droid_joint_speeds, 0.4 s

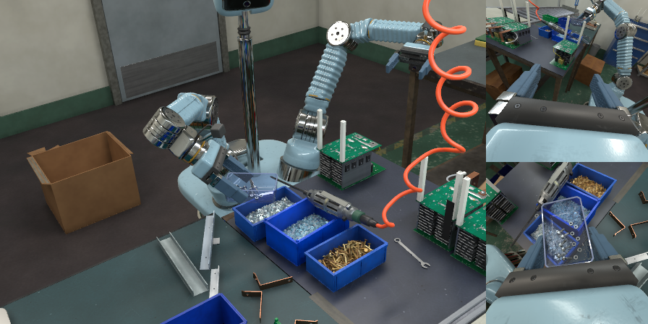R joints -6 23 -54 49 53 98 99, 554 -399 927, 50 55 -66, 74 -67 0, 78. L joints -42 -17 -59 90 44 91 94, 385 314 967, 33 -92 -22, -94 -35 3, 94. Torso joints 248. Camera 1436 -921 1594, -74 44 -51, 55 83 -7

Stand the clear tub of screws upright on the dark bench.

[-0.45, 0.04, 0.10, 0.01, -0.15, -0.19, 0.29, 0.21, 0.00, 0.00, 0.00, 0.00, 0.00, 0.00, 0.00, 0.00, 0.000]
